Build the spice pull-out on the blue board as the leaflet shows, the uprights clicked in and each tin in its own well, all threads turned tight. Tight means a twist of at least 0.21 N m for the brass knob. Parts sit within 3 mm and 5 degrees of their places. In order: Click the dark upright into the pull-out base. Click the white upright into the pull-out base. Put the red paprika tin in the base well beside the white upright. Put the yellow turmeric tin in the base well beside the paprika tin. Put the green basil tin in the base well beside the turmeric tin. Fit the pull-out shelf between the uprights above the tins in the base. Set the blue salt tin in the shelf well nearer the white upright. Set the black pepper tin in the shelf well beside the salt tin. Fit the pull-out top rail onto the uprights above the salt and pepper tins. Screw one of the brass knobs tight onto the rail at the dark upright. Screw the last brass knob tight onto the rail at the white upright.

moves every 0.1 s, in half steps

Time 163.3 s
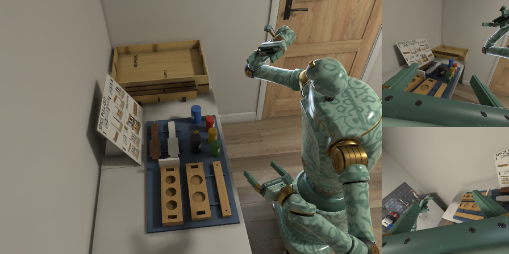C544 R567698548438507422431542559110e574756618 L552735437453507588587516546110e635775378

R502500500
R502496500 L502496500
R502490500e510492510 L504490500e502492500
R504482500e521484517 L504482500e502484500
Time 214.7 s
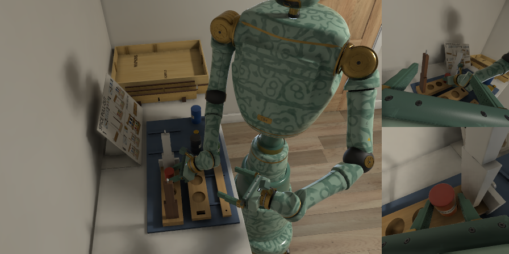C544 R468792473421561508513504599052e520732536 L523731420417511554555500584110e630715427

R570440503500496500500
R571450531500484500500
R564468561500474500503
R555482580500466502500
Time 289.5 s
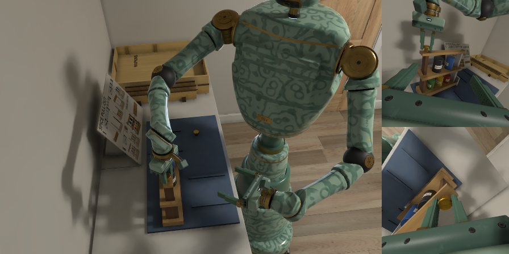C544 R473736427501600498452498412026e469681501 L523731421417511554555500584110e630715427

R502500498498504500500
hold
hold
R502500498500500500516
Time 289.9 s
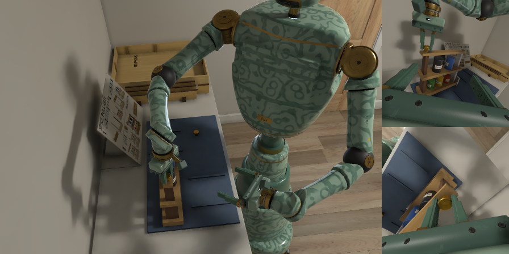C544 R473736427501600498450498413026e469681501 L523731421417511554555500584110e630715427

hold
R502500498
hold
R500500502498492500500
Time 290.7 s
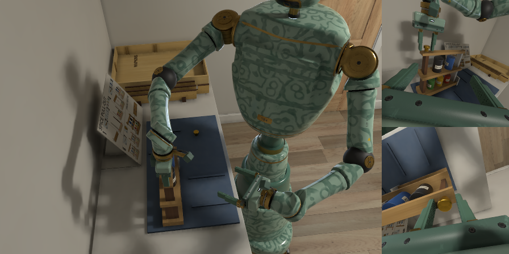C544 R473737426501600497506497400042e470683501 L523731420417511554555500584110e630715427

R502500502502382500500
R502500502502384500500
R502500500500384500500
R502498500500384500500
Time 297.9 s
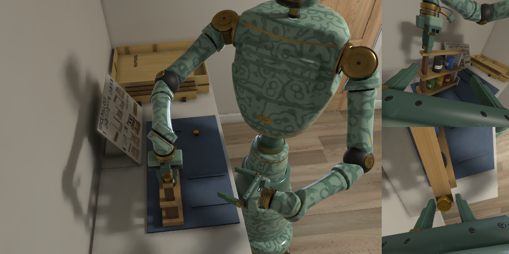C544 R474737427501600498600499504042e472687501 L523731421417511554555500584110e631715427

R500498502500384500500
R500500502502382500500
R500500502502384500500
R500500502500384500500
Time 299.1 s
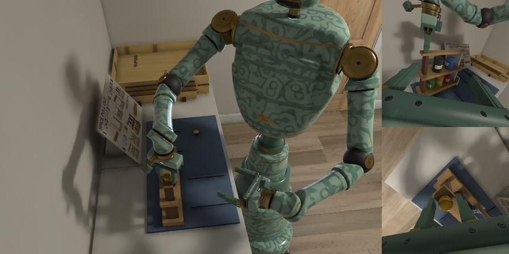C544 R473737427500600497405501532042e474691501 L523731420417511554555500584110e631715427

R500500500500384500500
R498500500500384500500
R498500500500392500460
R500500502500432500460
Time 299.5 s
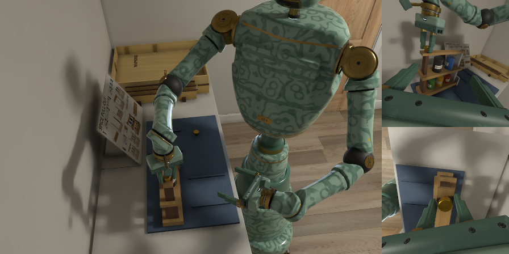C544 R473737427501600497411499454027e475692501 L523731420417511554555500584110e631715427

R502498502500476500463
hold
R500498500500508500500
R500498502500550500500
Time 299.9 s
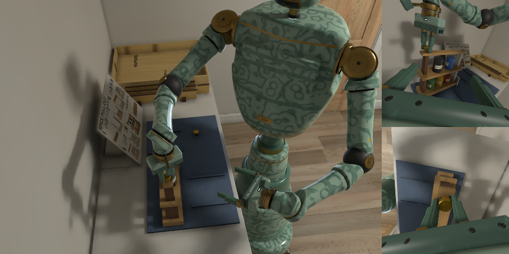C544 R473737427501600497410499456026e475692501 L523731421417511554555500584110e631715427

R500498502500594500500
R502498502500612500500e502500500
R502498502500616500500
R502498502500616500500
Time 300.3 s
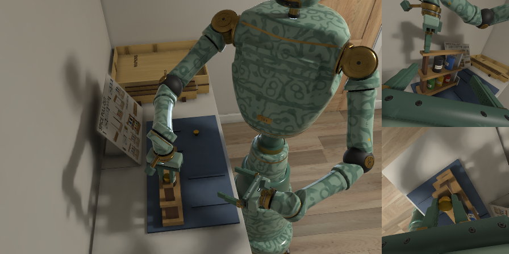C544 R473737427500600497407501538026e475691501 L523731420417511554555500584110e630715427

R502498504500618500500
R502498504500618500500
R504498502500616502500
R504498502500616502500
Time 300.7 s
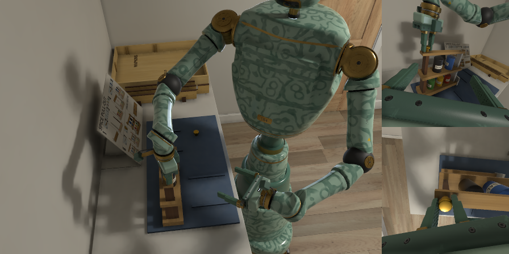C544 R473737427500600498471502596026e474690501 L523731420417511554555500584110e630715427

R504498502500616500500
R504498502498616500500
R504498502498616500500
R504498500498616500500
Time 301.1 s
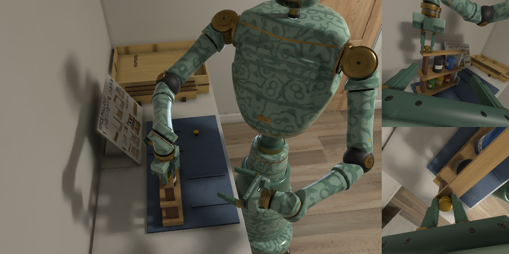C544 R474737427500600498555501583026e473688501 L523731420417511554555500584110e630715427

R502498500498618500500
R502498500498618500500
R502498498498616500500
R502498498498616500500
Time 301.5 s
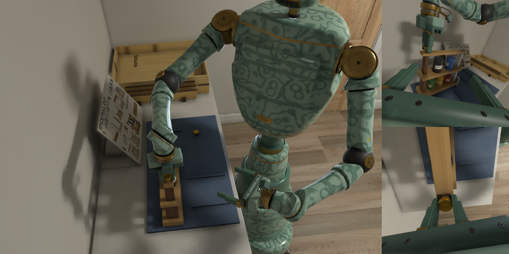C544 R474737427501600498600499510026e472687501 L523731421417511554555500584110e630715427

R500498498498618500500
R500498498500618500500
R500498498500616502500
R502498498500616502500e500498500
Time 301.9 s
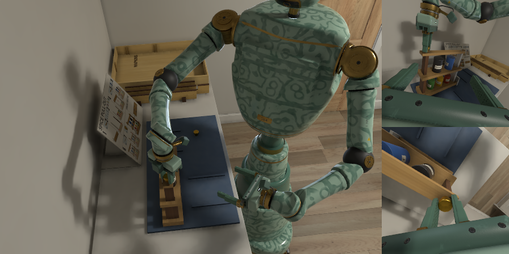C544 R473737427502600498570497429026e471685501 L523731421417511554555500584110e630715427

R500498498500616502500
R500498498500616502500
R500498498500616502500
R500498498500616500500
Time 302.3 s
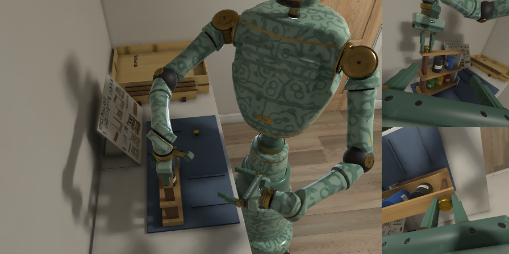C544 R473737427501600498490498401026e471684501 L523731421417511554555500584110e630715427

R498498500498608500500
R500498500498568500500
R500498500500524500500
hold
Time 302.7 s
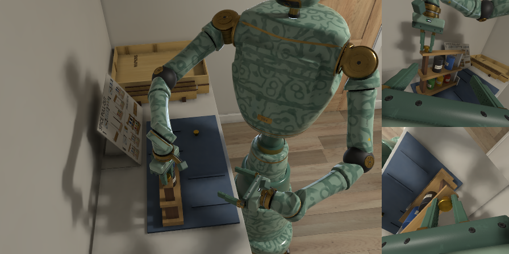C544 R473737427501600498450498413026e470682501 L523731421417511554555500584110e630715427

hold
R500498500500500500516
hold
R500498500
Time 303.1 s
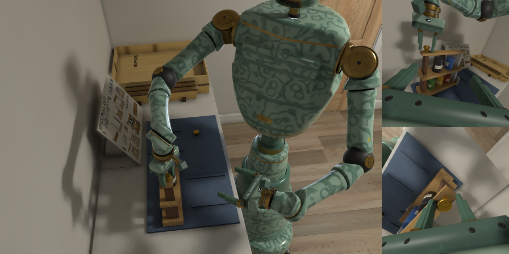C544 R473737427501600498450498413042e470682501 L523731420417511554555500584110e630715427

hold
R500498500500490500500
R500500500500450500500
R502500500500408500500
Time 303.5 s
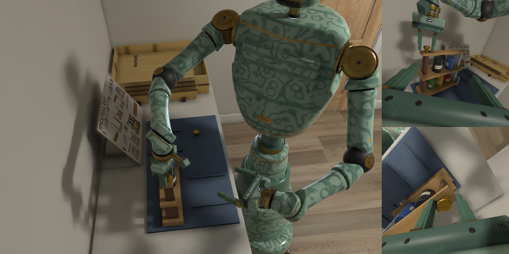C544 R473737427501600498465498406042e470683501 L523731420417511554555500584110e630715427

R502500500500388500500
R502500502500384500500
R502500502500382500500
R502498500500384500500
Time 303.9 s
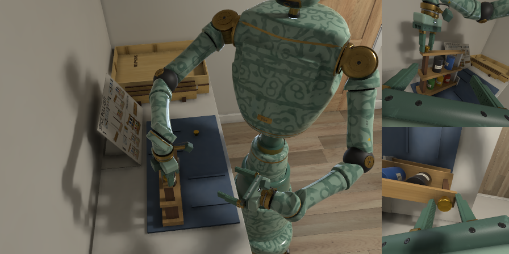C544 R474737427501600497558497419042e471684501 L523731421417511554555500584110e630715427

R502498500500384500500
R502500502502382500500
R502500502502382500500
R502500502500382500500
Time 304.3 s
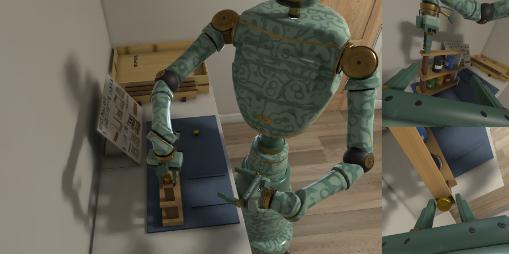C544 R474737427501600499600499494042e472686501 L523731420417511554555500584110e630715427

R502498502500384500500
R500498502500384502500
R500500502500384500500
R500500502500384500500
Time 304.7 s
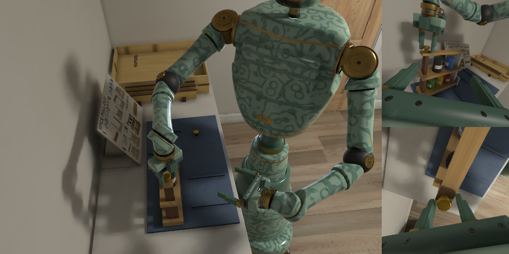C544 R474737427501600498568501573042e473687501 L523731420417511554555500584110e630715427

R500500502500384500500
R500498502500384500500e506512500
R500498502500384500500
R500500502500382502500
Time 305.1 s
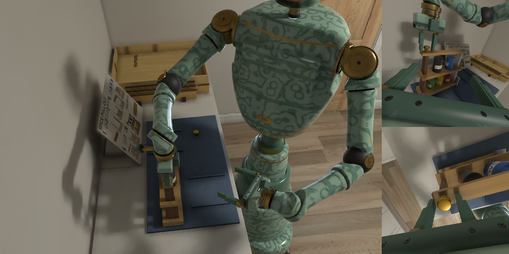C544 R474737427500600498487502599042e474690501 L523731420417511554555500584110e630715427

R500500500500382502500
R500500500500384500500
R498500500502384500500
R498500500502382500500
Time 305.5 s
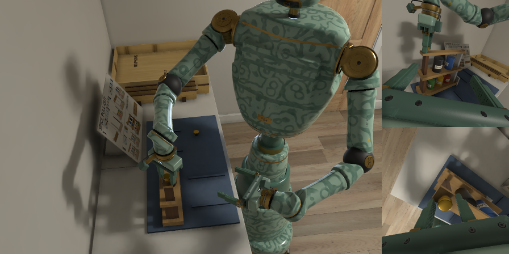C544 R473737427500600498415501552042e474691501 L523731420417511554555500584110e630715427

R500498500500384500500
R500498500500384500500
R500500500500384500500
R500500500500390500460
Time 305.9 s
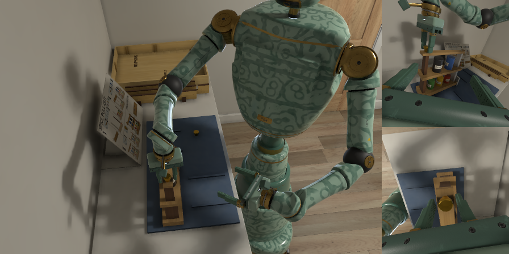C544 R473737427500600497405499468042e475691501 L523731421417511554555500584110e630715427

R500498500500432500460
R500498500500476500467
hold
R502498500500510500500
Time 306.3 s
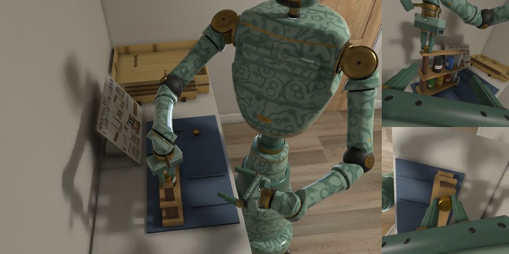C544 R473737427500600497414499450026e475692501 L523731421417511554555500584110e630715427

R502498502500550500500
R500498502500594500500
R502498502500614500500
R502498502498616500500e500502500
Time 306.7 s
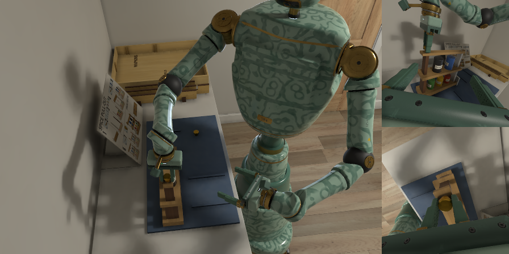C544 R473737427500600497401500517026e475691501 L523731420417511554555500584110e630715427

R502498502498616500500
R502498502500618500500
R502498502500618500500
R504498502500616500500
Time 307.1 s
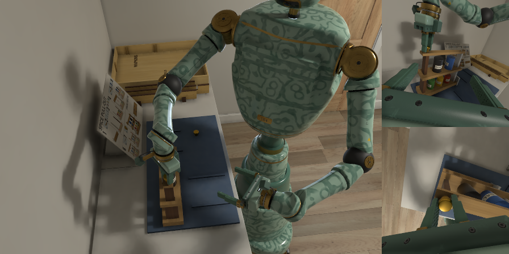C544 R473737427500600498451502587026e474690501 L523731420417511554555500584110e630715427

R504498502498616500500
R504498502498616500500
R504498502498616500500
R504498500498618500500
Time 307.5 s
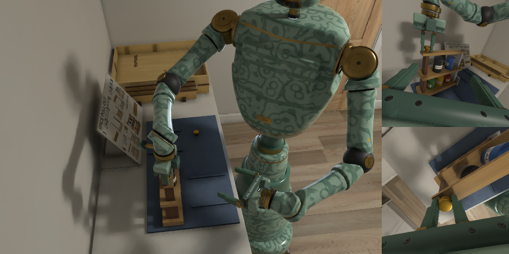C544 R474737427500600499536501593026e473689501 L523731420417511554555500584110e630715427

R502498500498618500500
R502498500498616500500
R502498500498616500500
R502498500498618500500
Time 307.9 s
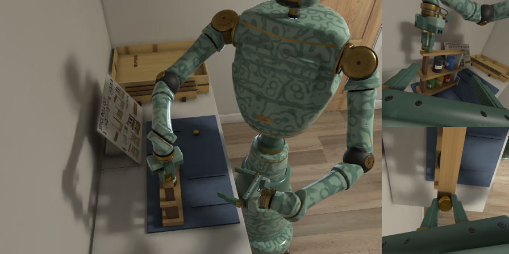C544 R474737427501600499595499531026e473687501 L523731420417511554555500584110e630715427

R502498498498618502500
R500498498500616502500
R500498498500616502500
R500498498498618502500
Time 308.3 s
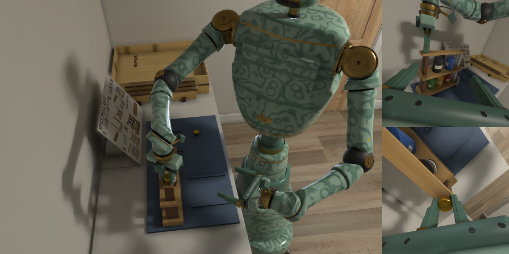C544 R474737427502600498584497446026e472685501 L523731421417511554555500584110e630715427

R500498498500618502500
R500498498500616502500e500498498
R500498498500616502500
R500498498500616500500
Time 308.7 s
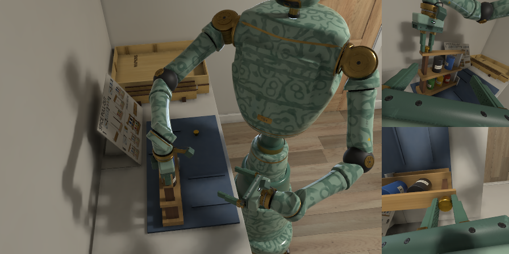C544 R473737427501600497522497402026e471685501 L523731421417511554555500584110e631715427

R500498500500616500500
R500498500500608500500
R500498500500568500500
R500498500500524500500
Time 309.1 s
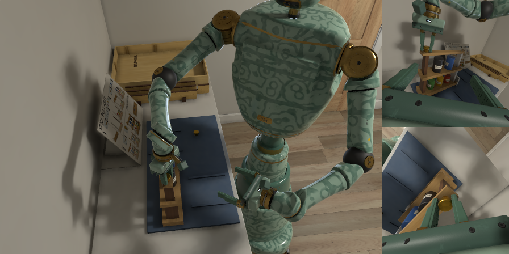C544 R473737427501600497452498413026e470683501 L523731421417511554555500584110e631715427

hold
hold
R500498500500500500516
hold
R500498500
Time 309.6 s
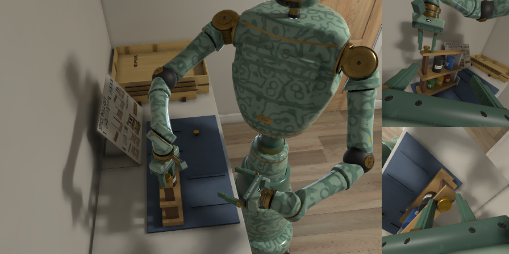C544 R473737427501600497450498413042e470683501 L523731420417511554555500584110e631715427

hold
R500500500500474500500
R502500500500426500500
R502500500500394500500
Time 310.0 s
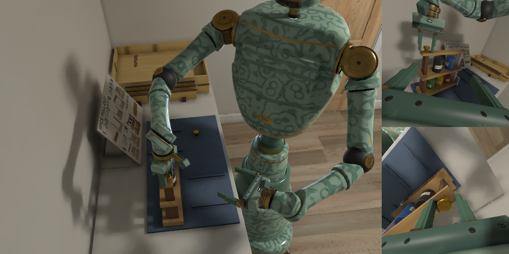C544 R473737427501600497474498404042e470683501 L523731420417511554555500584110e631715427

R502498500500384500500
R502498502500384500500
R502500502500384500500
R502500500502384500500
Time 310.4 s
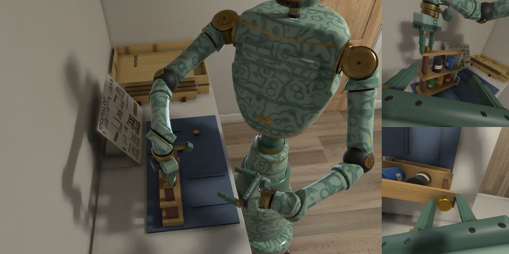C544 R474737427502600497557497418042e471685501 L523731420417511554555500584110e631715427

R502500500502382500500
R502498500500382500500
R502500502500384500500
R502500504500384500500
